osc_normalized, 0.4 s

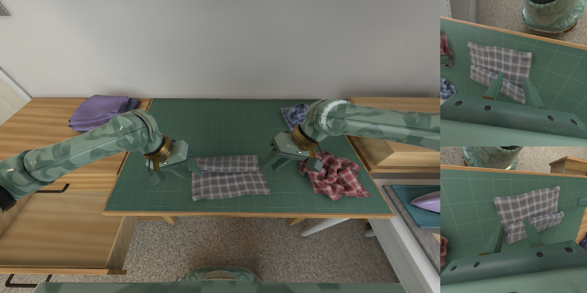R 426 -152 890, -6 44 -90, -17 88 44, 42. L 401 88 888, 0 -45 -89, 2 89 -45, 42. Base. Head 0 52. Camera 159 0 1323, 62 0 -78, 0 -100 0

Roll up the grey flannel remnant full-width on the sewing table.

[-0.060, -0.016, 0.004, 0.106, 0.177, -0.392, 0.24, -0.056, 0.003, 0.009, -0.126, 0.161, 0.375, 0.24, 0.000, 0.000, 0.000, 0.000, 0.000]
